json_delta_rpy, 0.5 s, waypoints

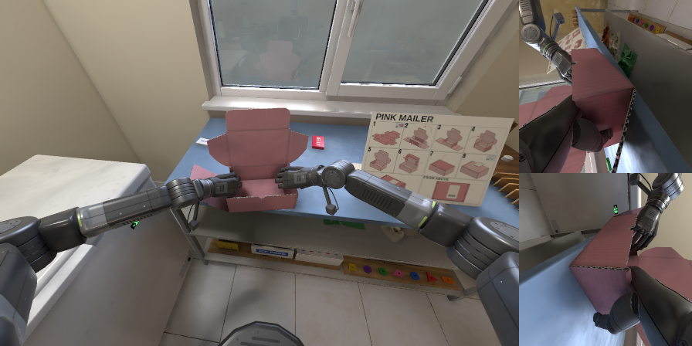R 613 -50 29, 65 9 -75, -16 99 -2, 39, tips 15 21 125, 21 75 125, 4 73 125, -13 73 122, -28 76 109. L 577 167 36, 80 8 -60, -10 100 0, 0, tips 15 -41 123, 20 -53 125, 6 -51 124, -11 -50 121, -28 -50 109. Base. Head 6 38. Camera 128 10 543, 72 8 -69, 11 -99 -1

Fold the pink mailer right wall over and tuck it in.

{"right": {"position": {"x": -0.5, "y": -3.2, "z": -9.0}, "rotation": {"roll": 1.0, "pitch": -1.9, "yaw": 1.3}, "grip": 0.32, "thumb": {"thumb_x": 0.0, "thumb_y": 5.8, "thumb_z": -0.6}, "index": {"index_x": 0.0, "index_y": -0.9, "index_z": 0.1}, "middle": {"middle_x": -0.6, "middle_y": -5.0, "middle_z": 0.0}, "ring": {"ring_x": 0.0, "ring_y": -5.0, "ring_z": 0.0}, "little": {"little_x": 0.0, "little_y": -4.2, "little_z": 0.0}}, "left": {"position": {"x": 0.2, "y": 1.0, "z": -1.7}, "rotation": {"roll": 0.0, "pitch": -0.4, "yaw": -0.1}, "thumb": {"thumb_x": 4.8, "thumb_y": -37.0, "thumb_z": -22.0}, "index": {"index_x": -1.0, "index_y": 23.0, "index_z": -11.6}, "middle": {"middle_x": -0.6, "middle_y": 13.1, "middle_z": -8.0}, "ring": {"ring_x": 0.3, "ring_y": 3.0, "ring_z": -1.3}, "little": {"little_x": 0.9, "little_y": 0.5, "little_z": -0.2}}}
